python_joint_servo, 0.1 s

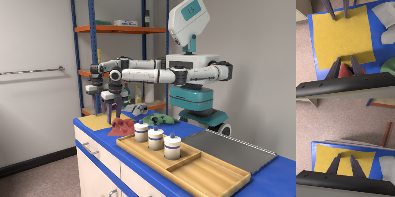R joints 96 28 -97 61 -83 89 -56, 595 -220 20, 0 0 -100, -100 3 0, 40. L joints 89 -6 -82 32 -87 87 -54, 602 -37 22, -1 -22 -97, -100 3 0, 39. Torso joints 218. Base. Camera 1114 934 404, -59 -77 -24, -79 61 -1
right.servo_j([1.670, 0.482, -1.690, 1.063, -1.456, 1.549, -0.970])
right.gripper.move(0.040)
left.servo_j([1.558, -0.106, -1.423, 0.560, -1.520, 1.510, -0.942])
left.gripper.move(0.039)
torso.move(0.218)
base.move(0.000, 0.000, 0.000)

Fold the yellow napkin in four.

right.servo_j([1.657, 0.482, -1.693, 1.065, -1.462, 1.536, -0.968])
left.servo_j([1.545, -0.111, -1.428, 0.557, -1.525, 1.498, -0.943])
